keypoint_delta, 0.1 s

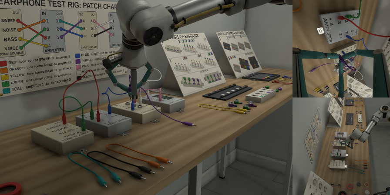R -52 223 885, -9 85 53, -14 -53 83, 10, tips 0 -15 166, 8 5 165, -8 4 165. Base. Camera 318, 0 25 97, 100 0 0

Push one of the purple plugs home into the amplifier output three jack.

R461528508495489518497498500t500504498i486496491m514497493 B500500500
